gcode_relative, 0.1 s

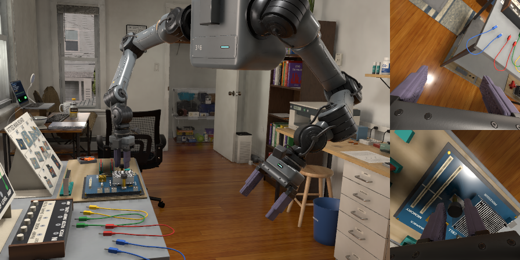R 206 -418 88, 0 0 -100, -49 87 0, 33. L 192 331 171, 53 -28 -80, -8 -96 28, 94. Camera 858 932 517, -60 -78 -18, -80 60 3

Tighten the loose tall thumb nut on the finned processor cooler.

T1 G91 G1 X0.2 Y0.3 Z-0.1 A0.0 B0.0 C12.1 S33.5
